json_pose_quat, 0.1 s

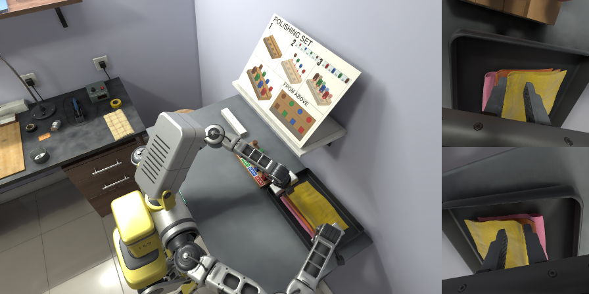R 555 -350 821, 39 12 -91, -92 0 -39, 26. L 553 -114 822, 39 -5 -92, 92 0 39, 26. Base. Camera 11 -500 1881, 30 55 -78, 88 -48 -1
{"right": {"position": [0.555, -0.350, 0.821], "rotation": [0.182, -0.700, 0.684, -0.098], "gripper": 0.026}, "left": {"position": [0.553, -0.114, 0.822], "rotation": [0.157, 0.696, 0.690, 0.121], "gripper": 0.026}, "base": [0.000, 0.000, 0.000]}

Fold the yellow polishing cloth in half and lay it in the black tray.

{"right": {"position": [0.555, -0.351, 0.825]}, "left": {"position": [0.553, -0.113, 0.825], "rotation": [0.158, 0.696, 0.690, 0.124]}}
